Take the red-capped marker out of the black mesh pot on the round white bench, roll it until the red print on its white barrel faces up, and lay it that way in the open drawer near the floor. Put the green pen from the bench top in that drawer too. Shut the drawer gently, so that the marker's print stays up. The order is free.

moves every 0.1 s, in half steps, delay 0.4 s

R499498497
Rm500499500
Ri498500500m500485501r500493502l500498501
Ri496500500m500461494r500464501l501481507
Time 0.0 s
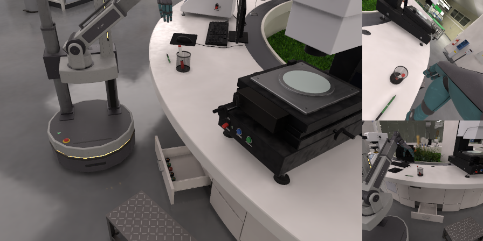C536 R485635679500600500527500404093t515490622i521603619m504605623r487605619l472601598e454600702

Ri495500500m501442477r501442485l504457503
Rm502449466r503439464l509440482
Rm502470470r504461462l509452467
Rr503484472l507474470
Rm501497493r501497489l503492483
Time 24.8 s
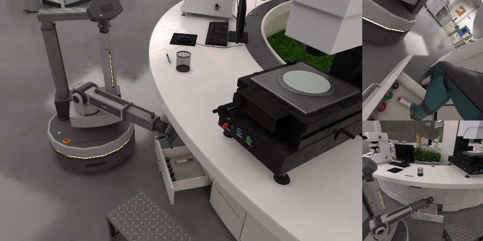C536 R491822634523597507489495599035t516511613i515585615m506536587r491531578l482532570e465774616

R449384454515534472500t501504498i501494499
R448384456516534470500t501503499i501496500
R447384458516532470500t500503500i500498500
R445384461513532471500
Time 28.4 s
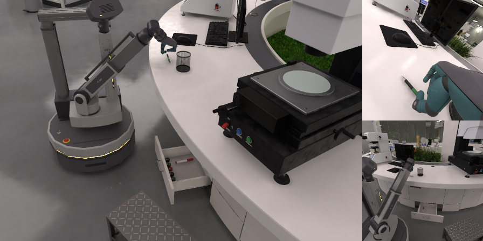C536 R486695689494599513588499548010t518527604i518568605m506536587r491532578l482532570e450664668

R499502497
R500516496
R500530496
R498534495
R500532496
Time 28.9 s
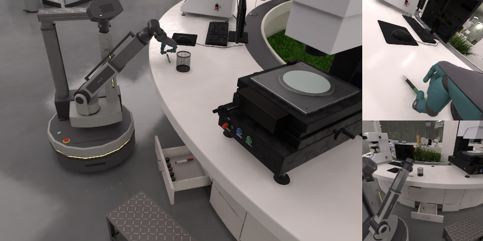C536 R486696689493599512588500548010t518527604i518568605m506536587r491532578l482532570e450665669

R499526497
R498520499
R499510497
R499508497
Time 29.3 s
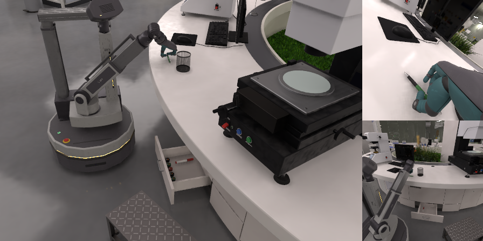C536 R486703688493599513588500548010t518527604i518568605m506536587r491532578l482532570e450671669

Rt499500501
hold
Rt500503500i500498500m500500498r500499498l501500499
R499506497t500505499i501495499m500498496r500499496l501499496
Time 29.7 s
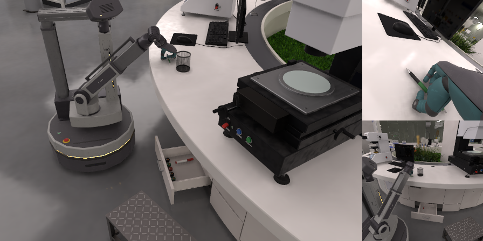C536 R486705688494599513588499548009t518528603i518568604m506536587r491532578l482532570e450673669

R499504497i500496499m500498496l502499496
R498502499i500497500m500498496r500499496l502499496
R498500499t500503500i500498500m500498496r500499496l502500496
R498494499m500498496r500499496l501499496
R499486497t500502500i500498500m500499496r500499496l501499496
R499480497t500502500i500498500m500499496r500499496l500500497
R496476498t500503500i500498500m500499496r500499496
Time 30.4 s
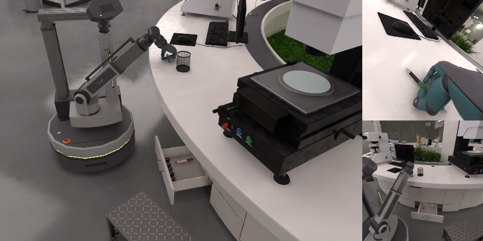C536 R487705688493599512588500548001t518532602i518563603m506534582r492530574l483531565e450673669

R498470499t500500502i500499501m500504509r500502507l498502510
R499468497t499503502i500497501
R499480497l499502509
Rt500504501i501496500
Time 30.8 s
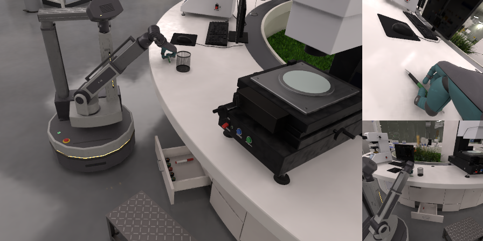C536 R486701688493599512588500548000t518536602i519561603m507532577r492529570l483530560e450670669

Rt500503500i501496499
Ri501495499
Rt500495500i499505501
Rt500491500i498510502
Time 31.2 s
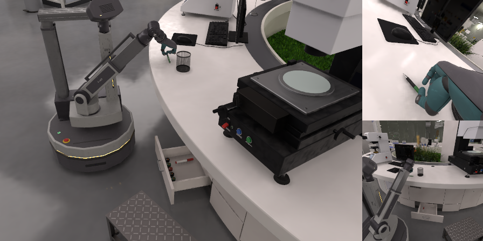C536 R486697688493599512588500548000t517538604i519558604m507536586r492531578l482532570e450666668

Rt500488501i498513502
hold
Rt500495500
hold
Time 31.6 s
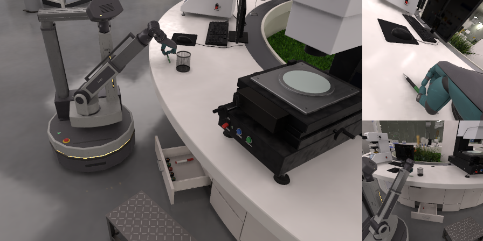C536 R486697688493599513588500548000t517538604i519557604m506536587r492531578l482532571e450666668

R499502497
R499510497500502500500
R499520497500504500500
R499526497
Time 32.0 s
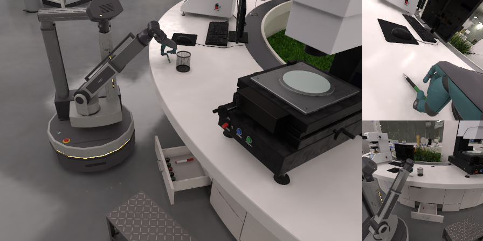C536 R486697688493599513588500548009t517528605i518568605m507536587r492531578l482532571e450666668

R499524497
R499520497
R499514497
R499508497
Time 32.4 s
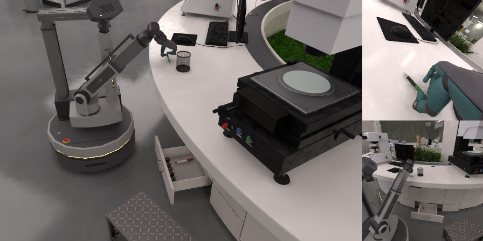C536 R486701688494599512589500546010t517527604i518568605m507536587r492531578l482532571e449670669

R498504499
hold
hold
hold
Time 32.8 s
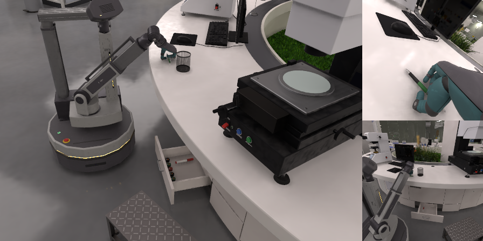C536 R486704688494599513589500546010t517527604i518568605m507536587r492531578l482532571e449673669

R499502497t500502500i500499501
Rt500505500i500496500
hold
Ri500496500
Rt500502500i500496500
Ri501496500
Rt500502500i501496499
Rt500503500i501496499
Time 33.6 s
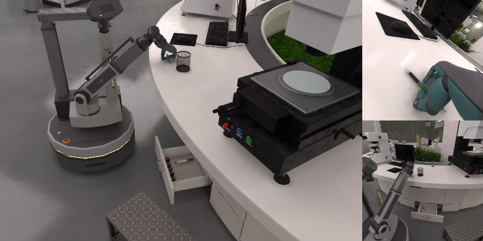C536 R487705688494599513589500546004t517531604i518564604m507536587r492531578l482532571e449673669

Rt500503501i500496499
Rt500503501i500496499
Rt500499500i500499500
Rt500502499i500498499m500499498r500499498l501500499
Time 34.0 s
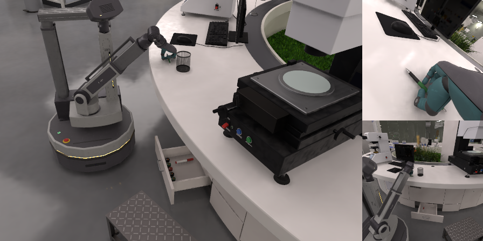C536 R486705688494599512589500546000t518533603i519560604m507536587r492531578l482532571e449673669

Rt501503498i501496498m500498496r500499496l502499496
Rm500498496
Rt500504499i501495497m500498496r500499496l502499496
Rm500498496r500499496l502499496
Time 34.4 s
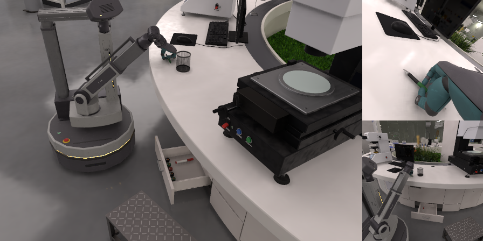C536 R487705688493599512589500546000t518535603i519557604m507536586r492531578l482532570e449673669

Rm500498496r500499496l501499496
R498498499m500499496r500499496l501499496
R498492499m500499496r500499496l501500497
R499486497m500499496r500499496l501500497
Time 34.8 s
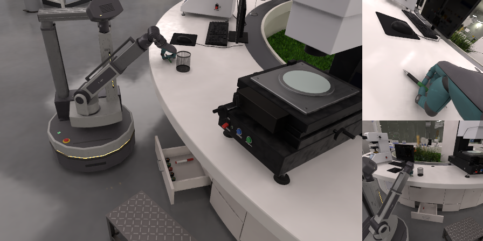C536 R486705688494599513589500546000t518537603i519557603m507534582r492530574l483531566e449673669

R499480497m500499496r500499496
R499476497m500499496r500499496l500500498
R498472499
R498470499t501504497m500500497r499500497l500501499
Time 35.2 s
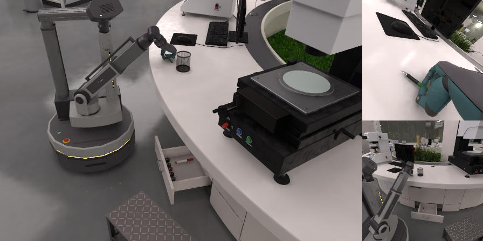C536 R486704688494599512589500546000t517537604i519557603m507533577r492529570l484530561e449672669

R499480497
R499492497
Rm500501498r500501498l500501500
hold
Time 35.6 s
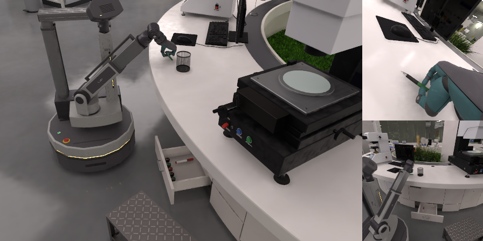C536 R486699688493599512589500546000t517537604i519556603m507531573r492528566l483530558e450666669

hold
hold
R499498497
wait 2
R498488490505494498500
R497478483512488497500
R492474474522484495500
R486474463530480492500
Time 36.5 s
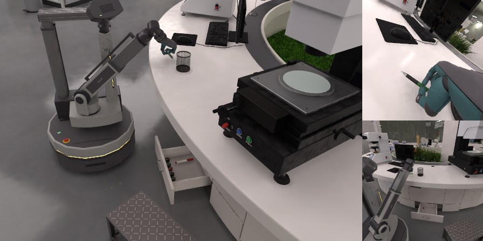C536 R486697688494599513589500546000t518538603i519556603m507533570r492529564l483531557e450666669

R474468442537478486500
R462464421543480483500
R442466401542486482500
R427472391537496482500
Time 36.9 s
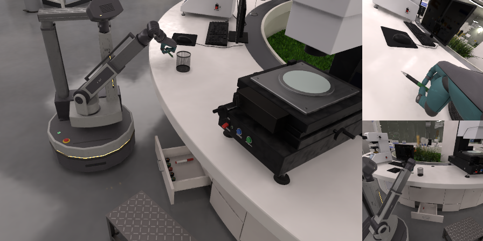C536 R485692685495597524584491554000t518538603i519556603m507533570r492529564l483531557e450665657

R415484388529506485500
R410498390519512487500
R409514396510520492500
R409530402504526495500
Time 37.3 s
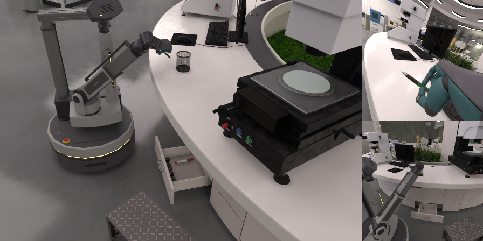C536 R476685668502586550574464557000t518538603i519556603m507533570r492529564l483531557e439671630

R417554408499530502500
R428576414498532510500
R445596424497530516500
R460610433500528520500
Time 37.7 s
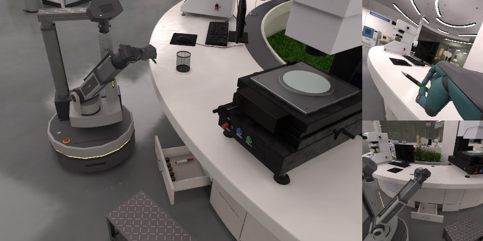C536 R458685645517578560576451543000t518538603i519556603m507533570r492529564l483531557e415679612

R478622443502524523500
R494628451502522525500i501496499r500500498l501500500
R511628457502520525500
R524626463501518522500
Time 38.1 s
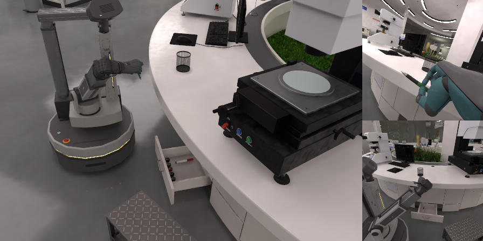C536 R445702628525580555586456525000t518538603i519556603m507533570r492529564l483531557e399694606

R537624468497516521500
R548622474495514520500
R558620479496514518500
R566616482495514515500
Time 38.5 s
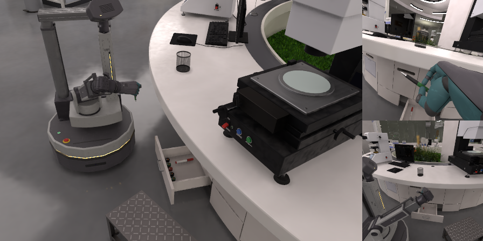C536 R445730618520582554595471509000t518538603i520557604m507533570r492529564l483531556e399714603

R571614484491514514500
R572612487491514515500
R573612490491514515500
R577610491491516514500
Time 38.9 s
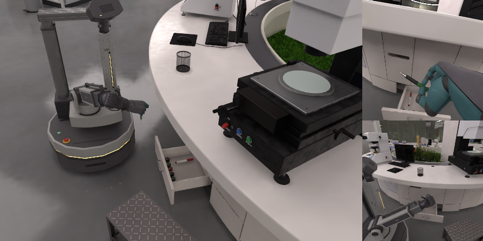C536 R455756613513585551599485499000t518538603i520557604m507533570r492529564l483531556e410731603

R578610494491518514500
R577610496491518514500
R576612498490518511500
R575612500491518509500
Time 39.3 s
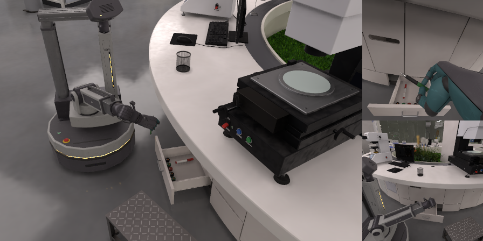C536 R471781610508588546599496490000t518538603i520557604m507533570r492529564l483531556e425748605

R576610502491518509500
R575610504490518508500
R575612504489520506500
R574612506489520506500
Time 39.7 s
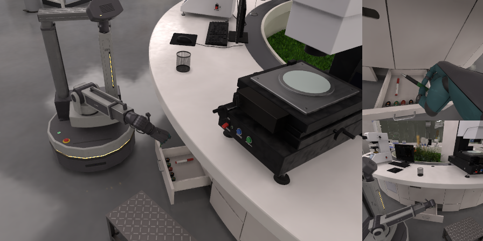C536 R487806609505591541597505478000t518538603i520557604m507533570r492529564l483531556e440764609

R575612509489520506500
R577610509485518504500
R579608510482518501500
R581606511480516500500
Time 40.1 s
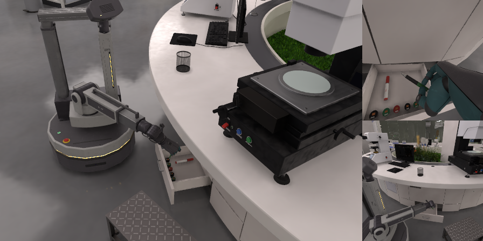C536 R503830610504594535593510464000t518538603i520557604m507533570r492529564l483531556e456783614

R576600513481512498500
R568594516484510497500
R551584515486506496500
R534576512491504496500
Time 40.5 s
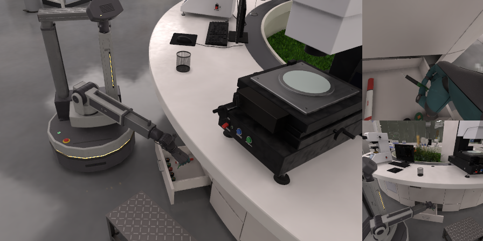C536 R519854611504597524587508452000t518538603i520557604m507533570r492529564l483531556e472802623

R519562507495502497500
R509550504
R502536501
R500526500
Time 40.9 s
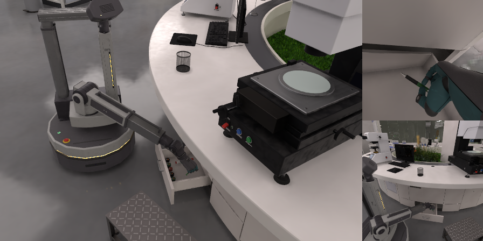C536 R531874614507599513584502446000t518538603i520557604m507533570r492529564l483531556e482820629

hold
R500504500
hold
hold
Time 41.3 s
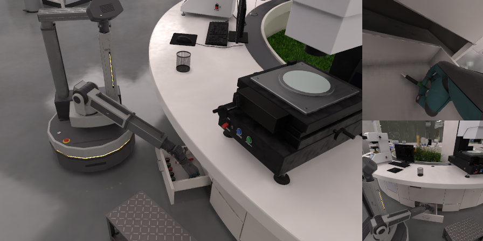C536 R533885615508599512584500446000t518538603i520557604m507533570r492529564l483531556e483827630

R500502500
R500500500t500502498i500497498r500500499
Rt500501499i500499499
R500500500t500499500i500501500r499500500
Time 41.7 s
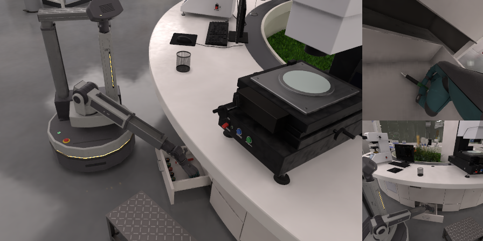C536 R533885615508599512584500446000t518538603i520557604m507533570r492529564l483531556e483828630

Rr499500500
Rt500498500r500500499
Ri500501500r500500499
Rt500496500i500503501
Rt500492502i499508502m500500505r500500503l500499504
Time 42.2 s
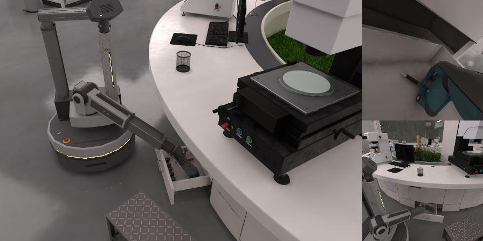C536 R533885615508599512584500446000t518538603i519558604m507533570r492529564l483531556e483828630

Rt500494502m500501510l500500505
Rt500497501i498507501m500502511r499501509l500500509
R500498500i498505501m499503510r499501506l500500505
R500482500t499496501i498507501m499503507l500500506
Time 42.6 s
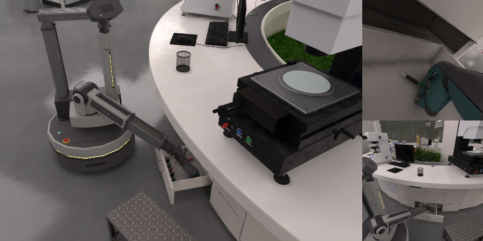C536 R533885615507599512584500446000t518534603i520560604m507533570r492529564l483531556e483828630

R498462499t500498500m500501504r500501503l500500505
R491444496t499495500m500501503r500501503
R481432493t500498499i500500499r500501503l500501502
R469420490t500495500i500502499r500501503l500501502
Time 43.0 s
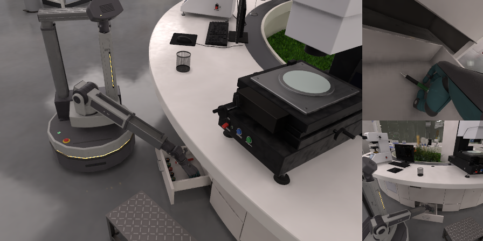C536 R533885615507599512584500446006t518530604i518567605m506535582r492529573l482531564e483826630

R463418489t500498500i500500499
R465426490t499496501i499504500l500501503
R469436490t500498500i500501500
R476448491t499496501i499505500
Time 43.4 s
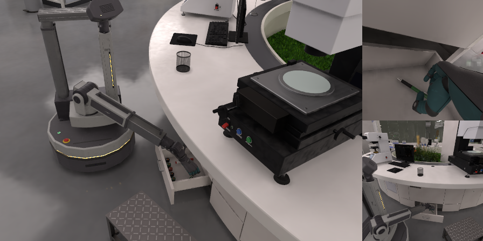C536 R530872614508599512584500446013t517525604i517571605m506536586r492531576l482531568e479814629

R481462493t499494503i499506502
R490478498t499494502
hold
Ri500501500
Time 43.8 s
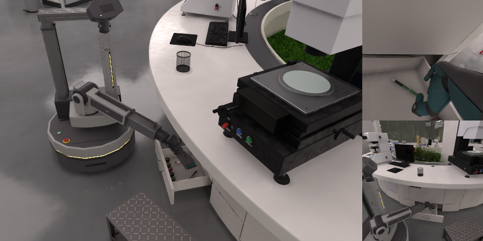C536 R523856611508599512584500445018t517522605i517574605m506536586r492531578l482532571e472801628

hold
hold
hold
hold
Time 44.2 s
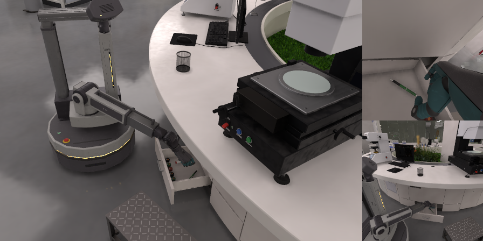C536 R521853611508599512584500446027t516516607i516580607m506536586r492531579l482532571e470799628

R500500500
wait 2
Rt500499501i500501502
Rt501495506i499507508
Rt502488512i499515512
Rt500480513i500519510
Rt497480509i501515504
Rt500488503i501509500
Rt501493500
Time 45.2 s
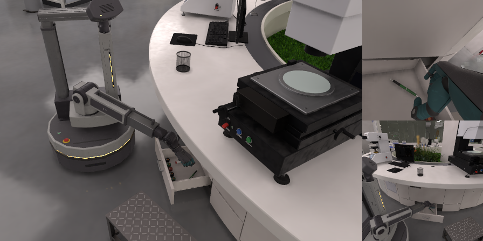C536 R521853611508599512584500446041t518508616i515591617m506536586r492531579l482532571e471799628

Rt500497500
hold
R498490499503502499500t498505500i500497501
R494472499504506500500t499510500i499494502
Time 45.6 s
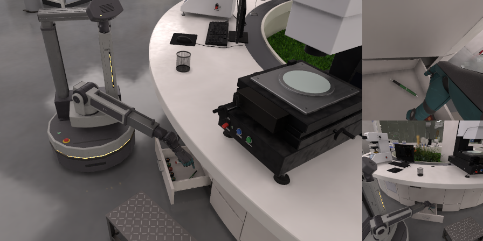C536 R521853611508599512584500446063t517492622i516603619m506536586r492531579l482532571e471799628

R485464495510514498500t500512500i500491503
R475466493517522497500t500511500i500490503
R464472492523530498500t500511500i500490502
R452478489528538497500t500511500i500490502
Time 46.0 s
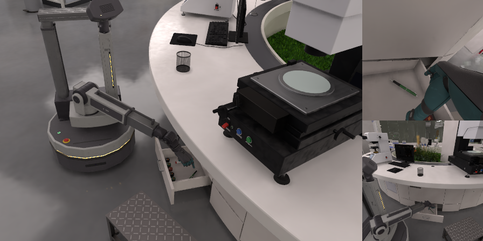C536 R521850611508599513583501444059t515495622i516601619m506536586r492531579l482532571e470797628

R444480487531542499500t500509500i500489501
R436480486534544498500t500506500i500490501
R431480488532546497500t500505500i500490500
R426482488531548499500t500504500i500490500
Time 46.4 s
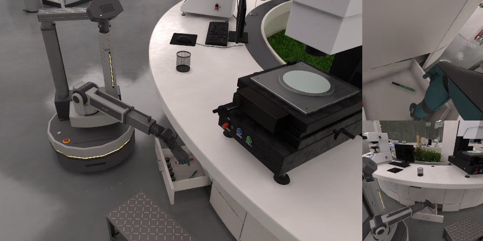C536 R514844610514595526569509428039t515508622i515588622m506536586r492531579l482532571e463791626

R426486488532548502500t500505500i500492500
R429490487532548502500t500506500
R432498490531548499500t500507500i500496500
R436506495531546499500t500507500
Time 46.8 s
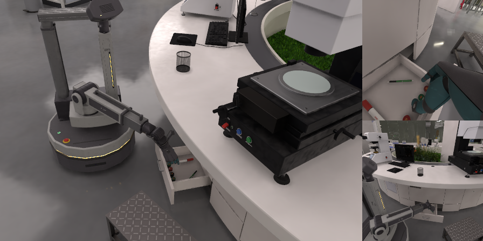C536 R499839608528587541541528413025t515516622i516575623m506536586r492531579l482532571e450787623

R442514497532546502500t500500499i500494499r500500499l501501500
R447524500534546503500t500505498i500490498m500499496r500499496l501500497
R453534502536544503500t500502500i500501500m500500501r500500499l500501500
R458542505538542504500m500500501l500500501
